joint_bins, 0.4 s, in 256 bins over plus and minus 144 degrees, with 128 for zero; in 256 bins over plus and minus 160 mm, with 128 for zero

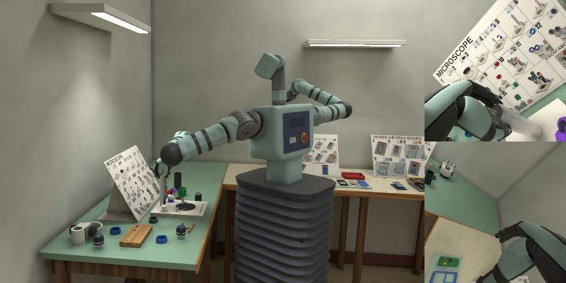R joints -49 82 81 119 128 -93 37, 304 -478 424, 0 0 -100, 100 6 0, 81, tips 13 -10 103, 18 89 104, 3 90 105. L joints 37 64 -41 123 77 -126 143, 444 318 172, 0 0 -100, -69 -72 0, 28, tips 12 -18 104, 20 -58 106, 6 -59 105. Torso joints 278. Base. Camera -828 1377 631, 66 -73 -17, -74 -67 2

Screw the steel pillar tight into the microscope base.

128 128 128 128 128 128 128 255 128 128 128 128 128 128 128 128 128 126 129 129 129 124 134 120 29 131 101 117 126 140 123 127 139 123 128 128 128 128
